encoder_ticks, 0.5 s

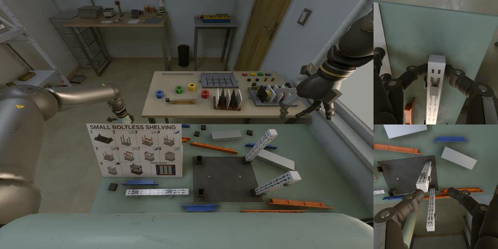R joints 158 56 -142 117 -84 32 -132, 431 -367 1119, 0 0 -100, -3 -100 0, 36, tips 0 -27 145, 23 98 133, 0 26 147, -23 103 129. L joints 89 34 -126 61 -60 18 -57, 608 362 768, -6 0 -100, 100 3 -6, 20, tips 0 21 144, 23 -82 143, 0 -17 146, -23 -81 144. Torso joints 724. Base. Head 0 52. Camera 131 0 1443, 62 0 -79, 0 -100 0
3843,2685,438,3382,1087,2417,548,36,0,-27,145,23,98,133,0,26,147,-23,103,129,3062,2432,617,2743,1369,2252,1401,20,0,21,144,23,-82,143,0,-17,146,-23,-81,144,724,0,0,2048,2047,2636

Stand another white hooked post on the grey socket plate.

3843,2685,437,3382,1087,2417,548,35,0,-27,145,23,104,127,0,27,147,-23,104,129,3175,2461,657,2854,1267,2249,1442,5,0,11,141,23,-78,145,0,-3,140,-23,-78,145,724,0,0,2048,2047,2636
